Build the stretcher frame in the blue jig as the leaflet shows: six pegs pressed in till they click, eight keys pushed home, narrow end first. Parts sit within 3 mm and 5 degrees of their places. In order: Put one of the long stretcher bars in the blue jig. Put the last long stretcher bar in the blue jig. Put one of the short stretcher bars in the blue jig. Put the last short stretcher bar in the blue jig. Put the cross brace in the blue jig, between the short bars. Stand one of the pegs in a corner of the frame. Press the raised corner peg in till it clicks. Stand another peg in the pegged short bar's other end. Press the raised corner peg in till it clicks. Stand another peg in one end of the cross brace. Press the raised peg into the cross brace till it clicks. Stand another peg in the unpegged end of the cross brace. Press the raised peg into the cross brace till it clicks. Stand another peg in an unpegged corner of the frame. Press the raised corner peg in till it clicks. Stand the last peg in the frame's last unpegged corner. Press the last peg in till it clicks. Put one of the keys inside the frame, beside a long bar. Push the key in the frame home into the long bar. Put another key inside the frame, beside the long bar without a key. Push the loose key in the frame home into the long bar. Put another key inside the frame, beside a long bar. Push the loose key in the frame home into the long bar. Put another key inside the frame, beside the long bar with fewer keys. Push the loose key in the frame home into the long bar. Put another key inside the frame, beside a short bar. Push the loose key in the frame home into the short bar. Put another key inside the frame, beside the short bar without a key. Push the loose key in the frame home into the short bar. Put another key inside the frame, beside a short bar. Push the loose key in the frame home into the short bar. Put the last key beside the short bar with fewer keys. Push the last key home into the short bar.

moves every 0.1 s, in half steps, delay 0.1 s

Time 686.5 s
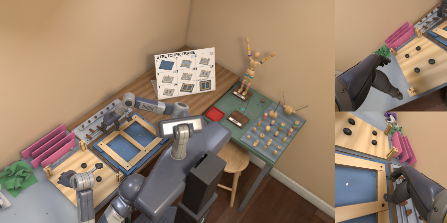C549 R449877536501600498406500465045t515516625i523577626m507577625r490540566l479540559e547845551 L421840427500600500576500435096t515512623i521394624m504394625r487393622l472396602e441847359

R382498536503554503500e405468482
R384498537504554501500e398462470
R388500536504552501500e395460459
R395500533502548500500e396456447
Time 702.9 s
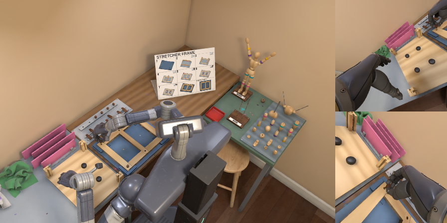C549 R437876517500600500405500532004t515536624i524559626m506553624r490542556l478542551e529839548 L421840427500600500576500435096t515512623i521394624m504394625r487393622l472396602e441847359

R504520507484500513500
R506520508487500509500l500500501
R505512503i498492498
R502510500
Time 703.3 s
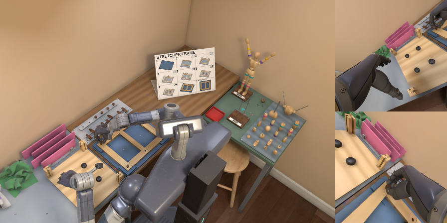C549 R437879518494599492405497532005t515536624i524559625m507554625r490543556l478542551e534844548 L421840427500600500576500435096t515512623i521394624m504394625r487393622l472396602e441847359

R500510498
R502508499
hold
Rt503509497i498491497
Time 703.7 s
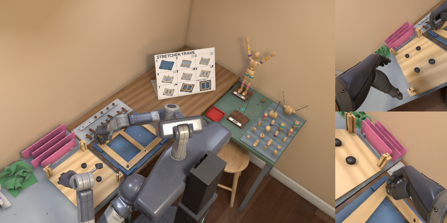C549 R437881517494599492405497532005t514536624i524559626m507554625r490543556l478542551e535846548 L421840427500600500576500435096t515512623i521394624m504394625r487393622l472396602e441847359

Rt503510497
Rt502508498i499493498
Rt501503499i500497499
Rt500499500i500501500m500501500
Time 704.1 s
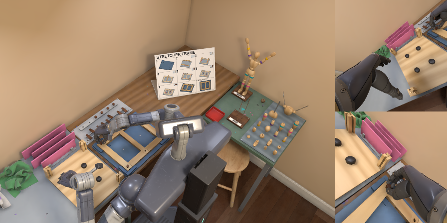C549 R437881518494599492405497532005t515536624i524559626m507554625r490543556l478542551e535846548 L421840427500600500576500435096t515512623i521394624m504394625r487393622l472396602e441847359

Rt500498500i499502500m500502500
R502502499t500497500i499504500m500504500
Rt500496500i500504500m500505500
Rt500493500i500506499m500511500r500500503l501498503
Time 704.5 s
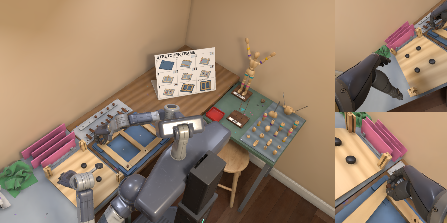C549 R437881517494600492405497532011t514533624i523562626m507557624r490543556l478542551e535846548 L421840427500600500576500435096t515512623i521394624m504394625r487393622l472396602e441847359

Rt500495500r500499504l500499503
Rt501497500i500502500m500506501r500498507l500499504
Rr500499504
R502496500r500501503l501498504
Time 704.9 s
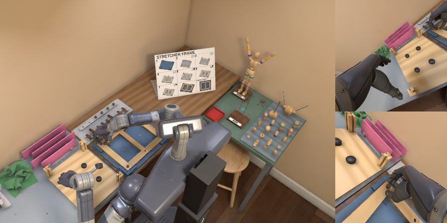C549 R437881517494600492405497532024t515528624i524567625m507566625r490541562l478541555e535846548 L421840427500600500576500435096t515512623i521394624m504394625r487393622l472396602e441847359

R502482500r500500502
R504470499r500500502l501499503
R515478498507500496500e494478507
R525492498513500491500r500499501e494478507
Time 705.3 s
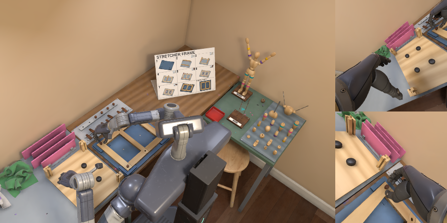C549 R437877517495600492405497532024t515527624i524566626m507566625r490541564l479539559e534844548 L421840427500600500576500435096t515512623i521394624m504394625r487393622l472396602e441847359

R523504498510500492500r500499501e497488503
R517512496507500496500
R510512500r500500501
R506518500500500498500
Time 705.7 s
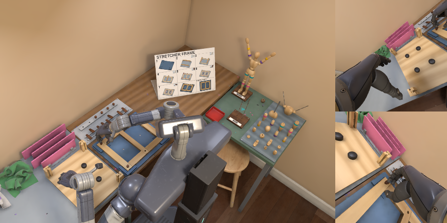C549 R442878517499600500405499532024t515527624i524566626m507566625r490540565l479539559e534841549 L421840427500600500576500435096t515512623i521394624m504394625r487393622l472396602e441847359

R502520500i500501500
R502522500
R504528499
R504532499i501505501
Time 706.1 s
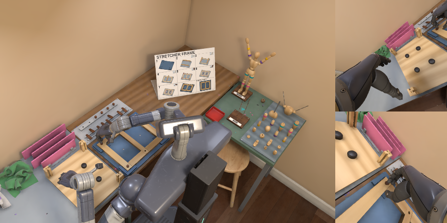C549 R441879517498600500405498532022t515527624i523563624m507566625r490540566l479539559e534843549 L422840426500600500576500435096t515512623i521394624m504394625r487393622l472396602e441847359

Ri501506502
Ri501507503
Ri501506503
hold
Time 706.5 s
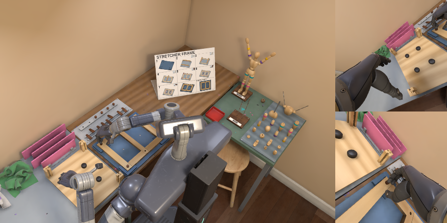C549 R441881517498600500405498532023t515527624i523564624m507566625r490540566l479539559e535844549 L421840427500600500576500435096t515512623i521394624m504394625r487393622l472396602e441847359

R506518500i502507503
R506510500i502507502
R506498500i502508502
R503488505
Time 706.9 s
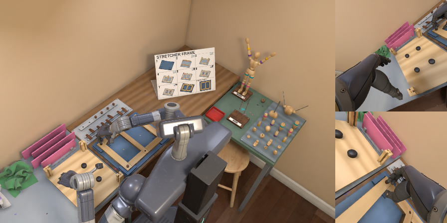C549 R442880517499600500405499532024t515527624i524566626m507566625r490540566l479539559e535843549 L421840427500600500576500435096t515512623i521394624m504394625r487393622l472396602e441847359

R496478516
R482480549i499497499e500476510
R469490583i499495499
R461496608i499495499
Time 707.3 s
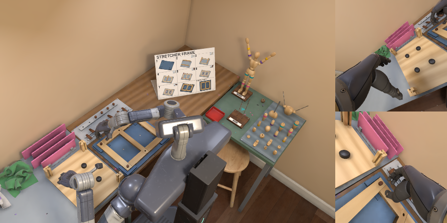C549 R439877525500600500405500532026t515527624i525570626m507566625r490540566l479539559e534840550 L421840426500600500576500435096t515512623i521394624m504394625r487393622l472396602e441847359

R457500615
R454498616e480480499
R457498615e470476497
R460498610e463478491
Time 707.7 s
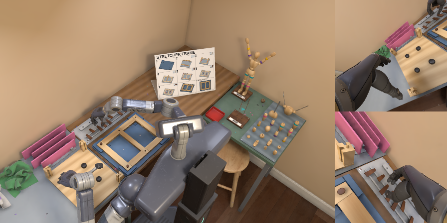C549 R430877547501600499405501532024t515527624i524567626m507566625r490540566l479539559e532837550 L421840427500600500576500435096t515512623i521394624m504394625r487393622l472396602e441847359

R464502596
R476510562
R491520527
R500514506
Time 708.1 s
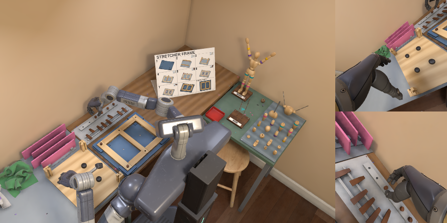C549 R422879568500600499405501532024t515527624i524566626m507566625r490540566l479539559e524833548 L421840427500600500576500435096t515512623i521394624m504394625r487393622l472396602e441847358

hold
R502500499
hold
R500502498
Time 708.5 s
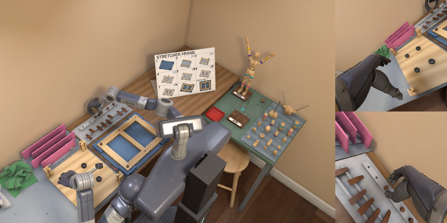C549 R422880568500600500405500532024t515527624i524566626m507566625r490540566l479539559e524834547 L421840427500600500576500435096t515512623i521394624m504394625r487393622l472396602e441847358

R500514498
R502524499
R502524500
R502516500
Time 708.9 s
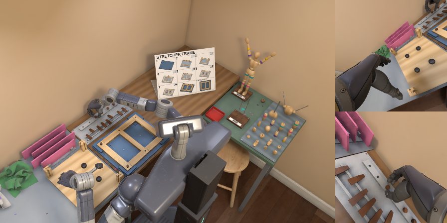C549 R421884568500600500405500532024t515527624i524566626m507566625r490540566l479539559e524835547 L421840427500600500576500435096t515512623i521394624m504394625r487393622l472396602e441847358

hold
R502500499
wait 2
R502500499t500504500i500494500m500495500
R502502499
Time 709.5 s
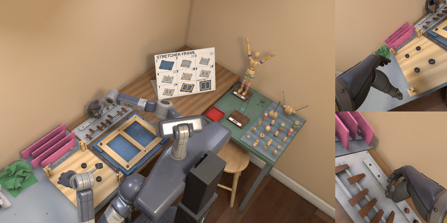C549 R421885568500600500405500532024t515527624i524566626m507566625r490540566l479539559e523836546 L421840427500600500576500435096t515512623i521394624m504394625r487393622l472396602e441847358

Rt500504500i500493500m500495500
Rt500504501i500493500m500494500
Rt500503500i500493499m500495500
Rt500504500i499493500m500494500
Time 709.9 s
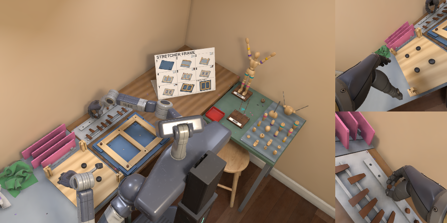C549 R421886568500600500405500532012t515532624i524559626m507560626r490540566l479539559e523837546 L421840427500600500576500435096t515512623i521394624m504394625r487393622l472396602e441847358

Rt500503499i499498499m500499499
R502496500t500507498i499497499m499497498r500500499l500500499
R504492501t501512496i499496497m499496497r500500497l500500497
R502484499l501500497
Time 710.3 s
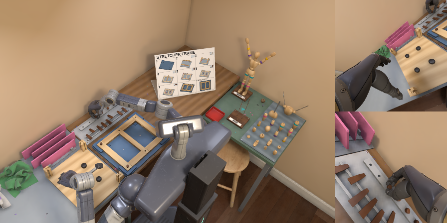C549 R421886568500600500405500532008t515533625i524555626m507558626r490540566l479539559e523837546 L421840427500600500576500435096t515512623i521394624m504394625r487393622l472396602e441847358

R502476499t500508498i499496499r500500497
R507468496502498500500r500500497l501501498
R527460482500490500500i499496499l501501498e529490517
R550456463500480500500r500500497l500500498e551494527
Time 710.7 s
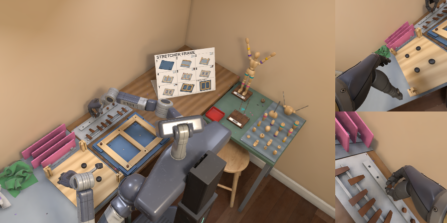C549 R422881568500600500405500531006t515535624i524555626m506558625r490540562l479540556e524835547 L421840427500600500576500435096t515512623i521394624m504394625r487393622l472396602e441847358

R575470447500476500500l500500498e574512527
R591488434498474500500t501509497i499496498m500495498r500501497l500500498e586530519
R598498430498472500500t501511497i499495498m500494498l500501498e587532514
R597500427498470500500r500501498l500501498e585528507
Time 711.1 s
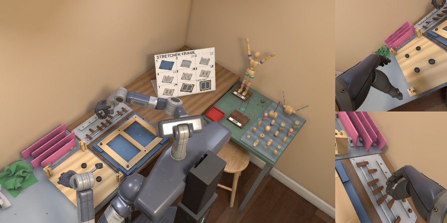C549 R436875557499600501401499515006t515535624i524554625m506558625r490540559l479540553e539837553 L421840427500600500576500435096t515512623i521394624m504394625r487393622l472396602e441847358

R597500427499470498500r500501498e579528499
R597500427499472498500m500494497l500501499e576526494
R597502427498472500500e575524490
R597502427498472500500r499501499e574522486
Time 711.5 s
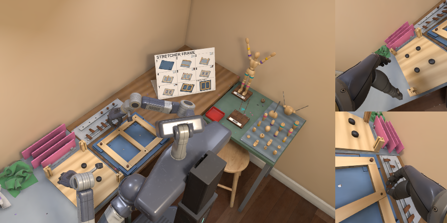C549 R457875541500600501400500494006t515535624i524554625m506558626r490542557l478541551e558843553 L421840427500600500576500435096t515512623i521394624m504394625r487393622l472396602e441847359

R597500427499472498500e570520483
R595500427499470498500e569518478
R595500427499470498500e568518474
R594500429499472498500e569516470
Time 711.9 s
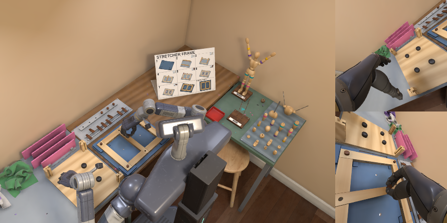C549 R475875528500600500403500475006t515535624i524554625m506558625r490542556l478542551e575848549 L421840427500600500576500435096t515512623i521394624m504394625r487393622l472396602e441847359

R588500436498474500500e564512467
R576500443500478500500e557510469
R551504459498484500500
R528506478499490498500
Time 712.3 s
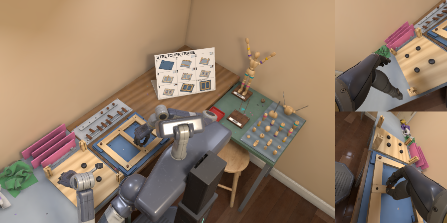C549 R495875513500600500410500456006t515535624i524554625m506558625r489542556l478542551e589851542 L422840427500600500576500435096t515512623i521394624m504394625r487393622l472396602e441847359

R513504491
hold
hold
hold
